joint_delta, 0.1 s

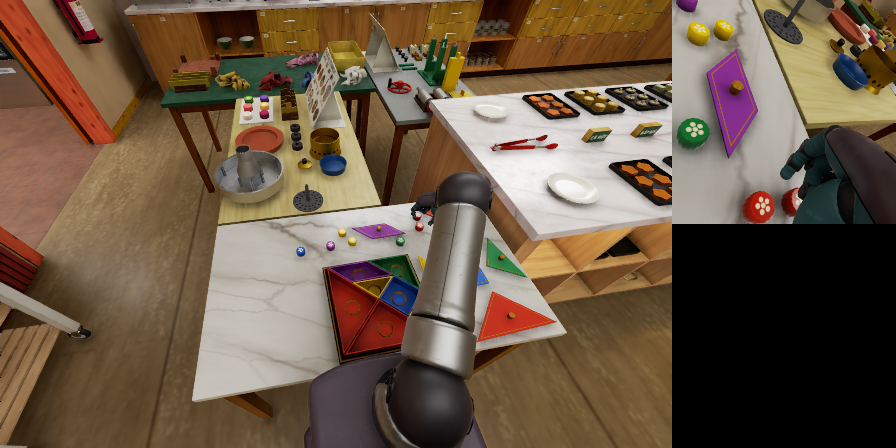R joints 29 75 -19 50 -117 -66 68, 634 -280 58, 0 0 -100, 69 72 0, 29, tips 15 17 124, 15 78 125, 6 43 74, -10 40 66, -22 39 60. Torso joints 723. Base. Camera 19 140 825, 64 -10 -76, -16 -99 0

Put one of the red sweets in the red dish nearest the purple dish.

R503527503483505506490492t500506500i500495500m500500500r500500500l500500500 B500500500
